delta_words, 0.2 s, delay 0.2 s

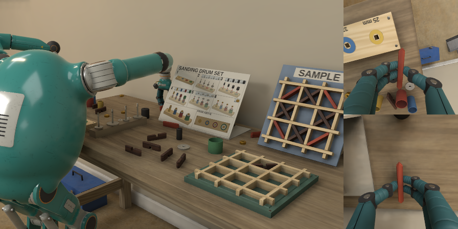R -32 500 1896, 1 100 0, -78 1 63, 6, tips 0 -13 144, 12 10 146, -12 10 146. L -620 432 1915, 0 100 0, -48 0 88, 6, tips 0 11 145, 12 -11 146, -12 -11 146. Base. Camera 1320, 0 28 96, 100 0 0

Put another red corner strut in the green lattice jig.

R left 39 up 61 near 22 ccw 1 tipleft 1 close 6t500524487i500481491m500481491 L right 84 up 5 near 9 cw 9 close 6t500476486i500520491m500519491 B500500500
